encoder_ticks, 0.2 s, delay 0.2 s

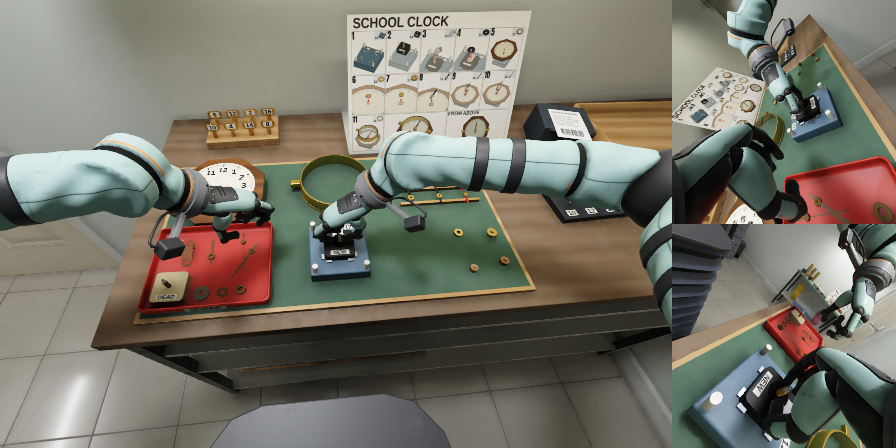R joints 77 52 -75 106 113 -54 -17, 440 -43 59, 0 1 -100, -4 100 1, 12, tips 15 22 90, 14 57 91, 6 37 61. L joints 77 70 -73 124 88 -52 31, 437 110 109, 1 -1 -100, -51 86 -1, 18, tips 14 -18 90, 14 -61 91, 5 -37 62. Torso joints 227. Base. Head -5 46. Camera 148 -7 520, 58 -6 -81, -8 -100 1
2921,2643,1191,3249,3335,1430,1850,12,15,22,90,14,57,91,6,37,61,2923,2842,1222,3463,3052,1454,2399,18,14,-18,90,14,-61,91,5,-37,62,227,0,0,2048,1992,2570

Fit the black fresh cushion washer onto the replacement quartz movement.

2914,2638,1189,3243,3327,1435,1845,11,14,23,90,14,56,91,6,37,61,2923,2842,1222,3463,3052,1454,2399,18,13,-18,91,13,-61,92,5,-37,62,227,0,0,2048,1992,2570
